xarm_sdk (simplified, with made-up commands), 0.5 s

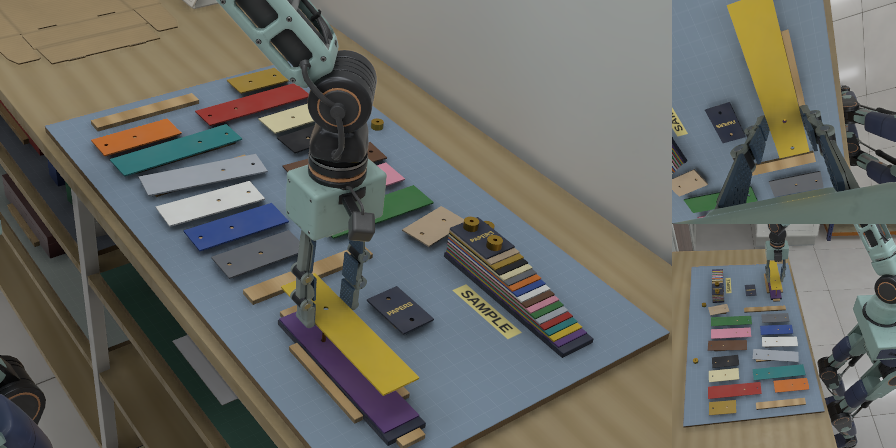R 396 -363 92, -1 0 -100, -100 -1 1, 49. Base. Camera -142 -1113 894, 47 65 -60, 83 -55 5
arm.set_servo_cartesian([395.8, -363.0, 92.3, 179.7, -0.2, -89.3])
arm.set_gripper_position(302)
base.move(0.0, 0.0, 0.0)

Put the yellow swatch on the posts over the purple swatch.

arm.set_servo_cartesian([395.9, -361.9, 83.6, 179.7, -0.2, -89.3])
arm.set_gripper_position(279)
base.move(-0.1, -0.1, 0.0)
